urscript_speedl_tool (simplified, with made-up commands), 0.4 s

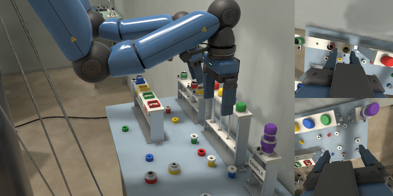R 169 336 672, 0 100 0, 24 0 -97, 94. L 174 402 1014, 28 96 8, 24 1 -97, 42. Base. Camera 584, -2 43 90, 100 4 0

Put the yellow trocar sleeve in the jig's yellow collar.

right: speedl(in_tool([0.000, 0.000, 0.000, 0.00, 0.00, 0.00]), a=5)
right: rq_move(0)
left: speedl(in_tool([0.015, 0.022, 0.042, 0.00, 0.00, 0.00]), a=5)
left: rq_move(142)
set_base([0.000, 0.000, 0.000])
